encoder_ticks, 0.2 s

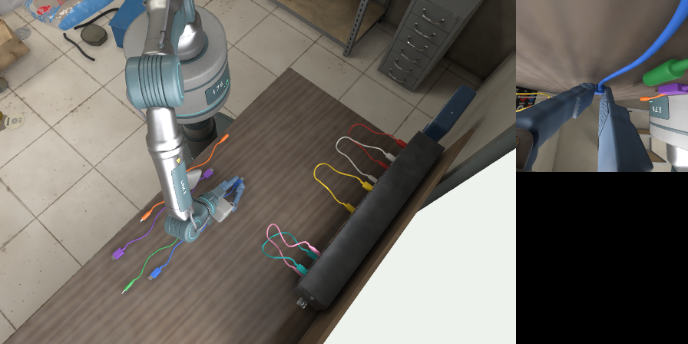R joints 55 65 84 -146 -83 29, 409 -294 26, 9 84 -53, -97 19 13, 13. Torso joints 257. Base. Camera 658 -609 1067, -18 34 -92, 87 50 1
2671,2786,3001,391,1105,2380,13,257,0,0,2048

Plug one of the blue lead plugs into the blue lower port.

2654,2741,3067,431,1135,2388,0,258,0,0,2048
